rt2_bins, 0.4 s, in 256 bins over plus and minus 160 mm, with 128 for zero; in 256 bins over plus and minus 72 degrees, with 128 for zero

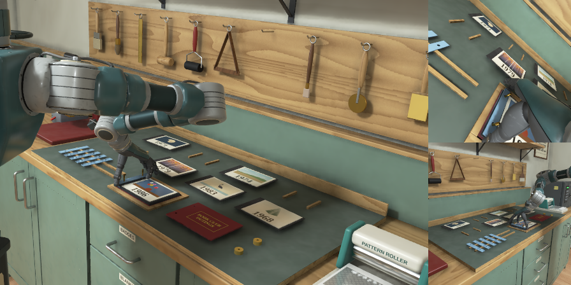R 493 -165 40, 0 4 -100, 84 -55 -2, 96, tips 16 -11 123, 24 127 113, 4 114 125, -15 127 113, -28 76 109. Base. Camera -817 -535 612, 95 8 -31, 11 -99 6

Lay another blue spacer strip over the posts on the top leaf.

0 128 128 128 128 128 128 0 126 127 128 128 128 128 128 132 127 128 128 128 128 128 128 128 128 128
